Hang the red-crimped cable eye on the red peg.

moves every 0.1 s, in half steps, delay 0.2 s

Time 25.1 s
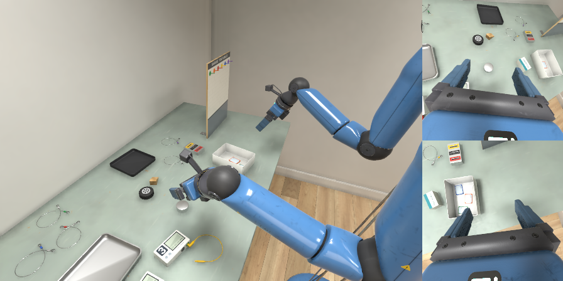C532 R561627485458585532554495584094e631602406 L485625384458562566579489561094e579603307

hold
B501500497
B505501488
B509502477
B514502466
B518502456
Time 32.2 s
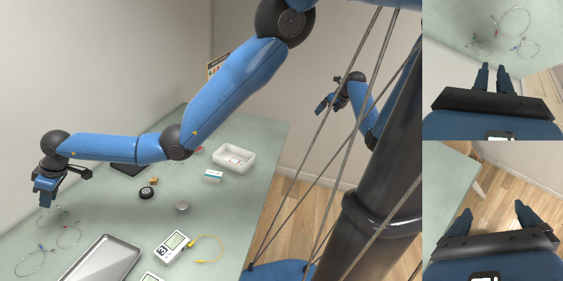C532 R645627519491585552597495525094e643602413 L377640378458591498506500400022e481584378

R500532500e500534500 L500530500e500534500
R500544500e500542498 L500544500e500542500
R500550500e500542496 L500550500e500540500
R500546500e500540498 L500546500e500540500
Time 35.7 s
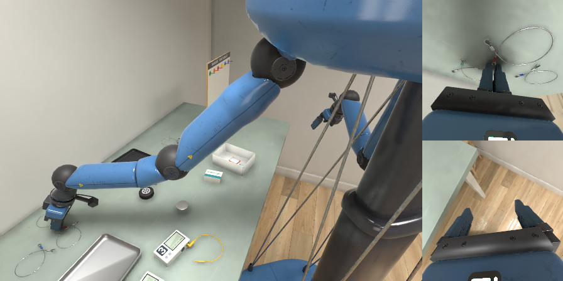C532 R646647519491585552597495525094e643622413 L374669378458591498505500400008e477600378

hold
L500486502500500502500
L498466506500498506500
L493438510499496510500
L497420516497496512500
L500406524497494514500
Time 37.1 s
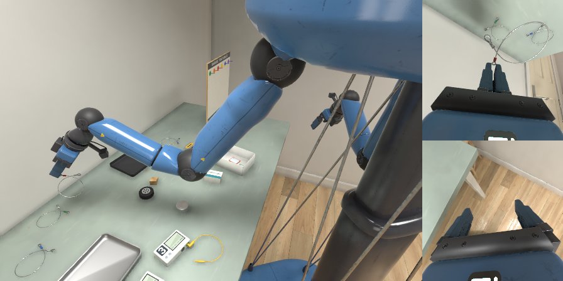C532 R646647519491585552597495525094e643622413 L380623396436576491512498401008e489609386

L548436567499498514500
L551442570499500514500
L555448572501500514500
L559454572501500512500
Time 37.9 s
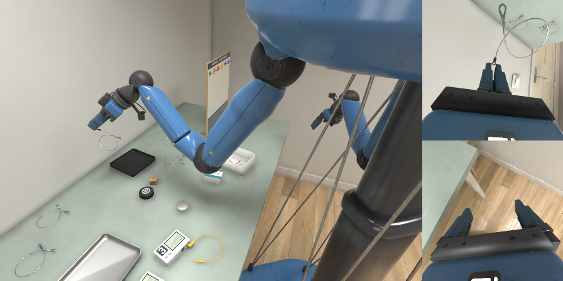C532 R646647519491585552597495525094e643622413 L403598427422561489514501401008e501612399

L571474571503502508500
L571476571503504508500
L573480569505504508500
L575484569505504508500
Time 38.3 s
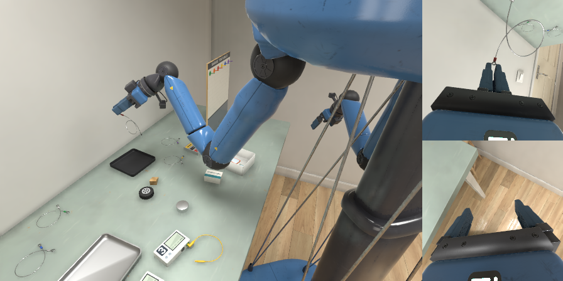C532 R646647519491585552597495525094e643622413 L421590445417555493512505401008e510613407

L577486569503506508500
L578486567504506506500
L580488566506506506500
L580490566506506506500
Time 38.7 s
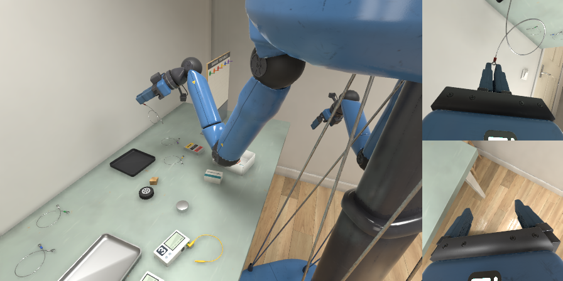C532 R646647519491585552597495525094e643622413 L437587458414550497508509401008e516614410

L582490564504506506500
L582490564503506508500
L582492564505508508500
L584492562506508506500
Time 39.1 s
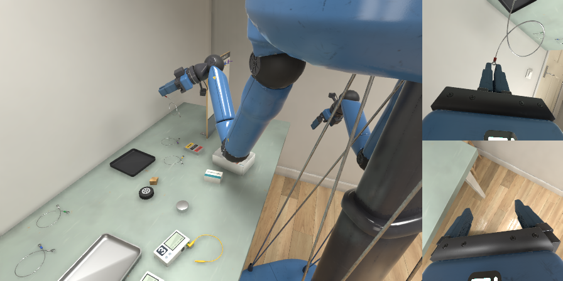C532 R646647519491585552597495525094e643622413 L455585473411546503503513401008e524613415

L584492560504508506500
L584492560503508508500
L586494560505508508500
L586492560505508508500
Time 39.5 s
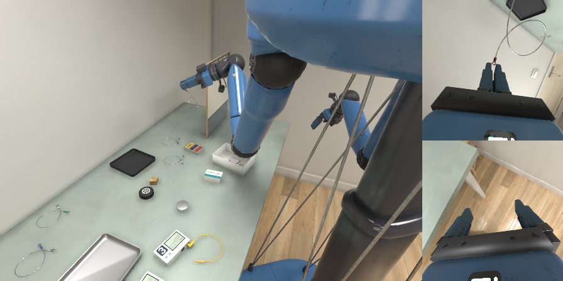C532 R646647519491585552597495525094e643622413 L474583487409540510497516401008e532612420

L584492560505506510500
L584492560505506510500
L584492560505508510500
L584490564505508512500
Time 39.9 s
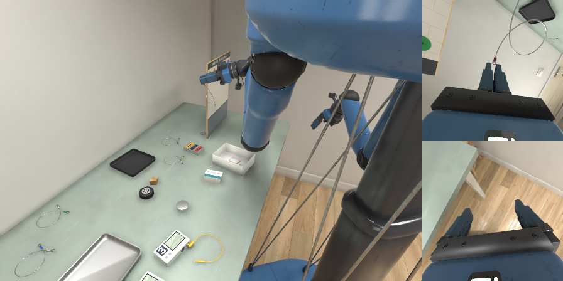C532 R646647519491585552597495525094e643622413 L496581502406531516490520403008e543608427

L582490568507508515500
L577490571507508515500
L571490575507508515500
L558490584507508519500
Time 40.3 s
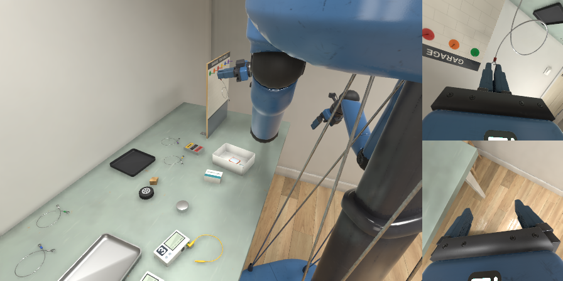C532 R646647519491585552597495525094e643622413 L514579517405520523482523404008e552602434

L544492591505508520500
L520496588503508518500
L497500578501508514500
L484502557501506510500
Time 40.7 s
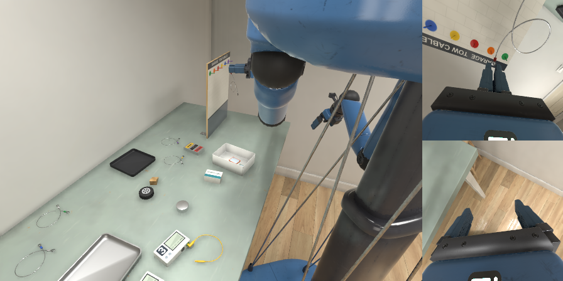C532 R646647519491585552597495525094e643622413 L524578534404506527475524406008e557593442

L484502533500504506500
L487502515
hold
hold
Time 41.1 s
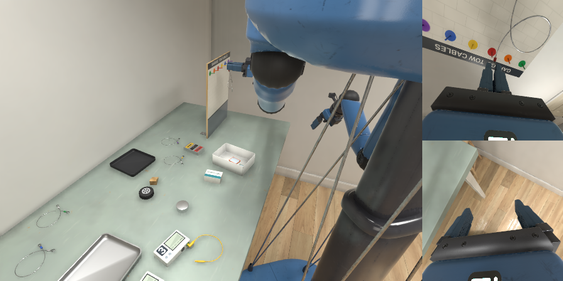C532 R645647519491585552597495525094e643622413 L521578545405499531470522407008e557583450

hold
hold
hold
hold
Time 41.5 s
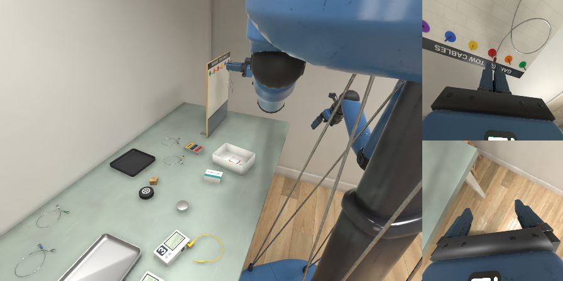C532 R646647519491585552597495525094e643622413 L521578545405500531470522407008e557583450

hold
hold
L490498505
L479498511
L479498511
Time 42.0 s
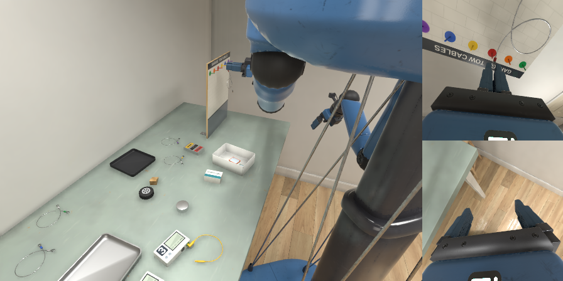C532 R646647519491585552597495525094e643622413 L521578545405500531470522407008e557583450

L483500507
L488502503
L490502503
L488502505
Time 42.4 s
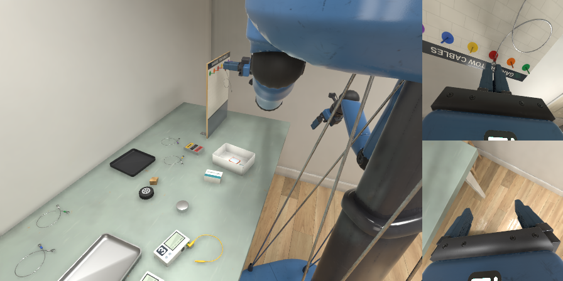C532 R646647519491585552597495525094e643622413 L517578547405500531470522407008e555582451

L486502505
L483504507
L483504507
L490502503
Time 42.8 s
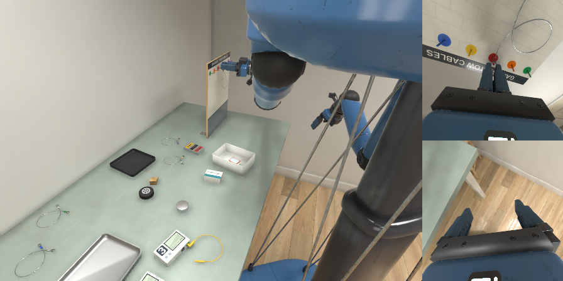C532 R646647519491585552597495525094e643622413 L514579548405500531470522407008e553581452

hold
hold
hold
hold
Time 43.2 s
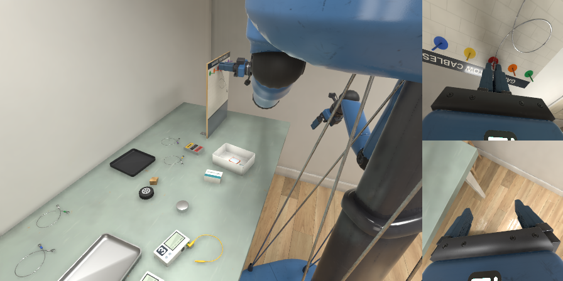C532 R646647519491585552597495525094e643622413 L512579549405500531470522407008e552581453

hold
hold
hold
L500500500500500500517
